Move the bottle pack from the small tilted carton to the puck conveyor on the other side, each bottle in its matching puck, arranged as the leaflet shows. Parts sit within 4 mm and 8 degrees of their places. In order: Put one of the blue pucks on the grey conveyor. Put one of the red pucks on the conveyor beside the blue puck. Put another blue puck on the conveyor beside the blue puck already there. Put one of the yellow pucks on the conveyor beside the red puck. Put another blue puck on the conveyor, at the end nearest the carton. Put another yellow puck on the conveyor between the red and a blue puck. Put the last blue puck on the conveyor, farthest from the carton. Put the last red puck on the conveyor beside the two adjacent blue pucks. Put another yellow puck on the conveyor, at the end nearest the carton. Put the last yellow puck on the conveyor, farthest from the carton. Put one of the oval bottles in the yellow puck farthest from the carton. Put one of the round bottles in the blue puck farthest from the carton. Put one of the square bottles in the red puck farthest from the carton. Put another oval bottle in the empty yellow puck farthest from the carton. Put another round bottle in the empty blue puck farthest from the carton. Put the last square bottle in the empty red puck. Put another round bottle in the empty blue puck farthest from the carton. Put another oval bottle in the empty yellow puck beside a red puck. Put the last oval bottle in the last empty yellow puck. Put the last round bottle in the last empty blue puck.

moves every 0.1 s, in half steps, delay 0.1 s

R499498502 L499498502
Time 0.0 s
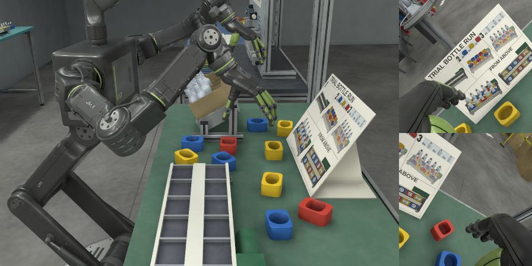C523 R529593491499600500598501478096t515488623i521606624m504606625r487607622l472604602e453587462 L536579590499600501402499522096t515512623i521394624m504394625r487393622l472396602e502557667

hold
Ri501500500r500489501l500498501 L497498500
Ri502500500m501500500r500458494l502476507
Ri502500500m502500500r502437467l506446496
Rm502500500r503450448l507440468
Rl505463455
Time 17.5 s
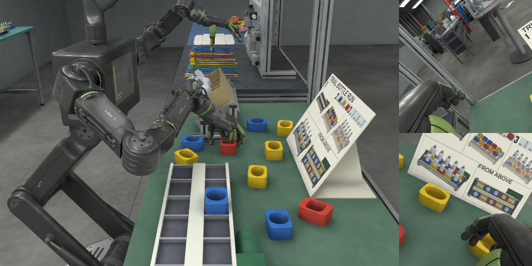C523 R519637553503598522599500490069t515505624i524588626m506589626r490540566l479539559e461607475 L526579663530595504405531488096t515512623i521394624m504394625r487393622l472396602e448578712

R512506601508504499500
R513506600508502499500e545512582
R511508598508502499500e538510581
R511512593507502498500e529512579
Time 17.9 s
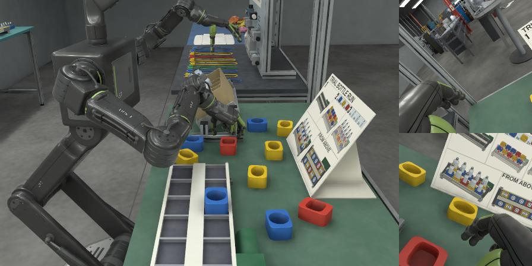C523 R522639576503596528599501488069t515505624i524588626m506589626r490540566l479539559e473612493 L526579663530595504405531489096t515512623i521394624m504394625r487393622l472396602e448578712

R506520573
R503524541504500498500
R500518516
R499508502
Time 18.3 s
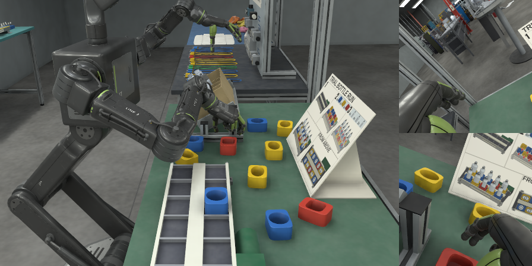C523 R524643590504595530599500487069t515505624i524588626m506589626r490540566l479539559e477615506 L526579663530595504405531488096t515512623i521394624m504394625r487393622l472396602e448578712

hold
hold
hold
hold
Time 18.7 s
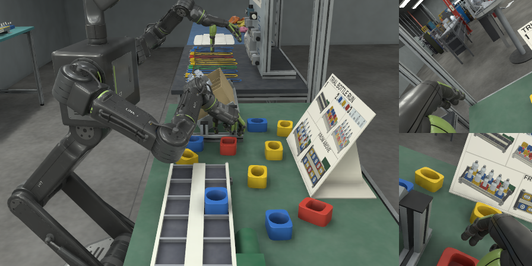C523 R524644590504595531599500487069t515505624i524588626m506589626r490540566l479539559e476616506 L526579663530595504405531489096t515512623i521394624m504394625r487393622l472396602e448578712

hold
R497496498
hold
R497498498
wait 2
R501508496
R502520491
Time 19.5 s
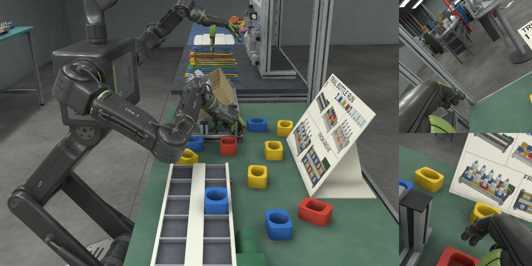C523 R523644590504595531599500487069t515505624i524588626m506589626r490540566l479539559e476616506 L526579663530595504405531489096t515512623i521394624m504394625r487393622l472396602e448578712

R503536490500498500500
R503548492
R501544496500498500500
R498528499
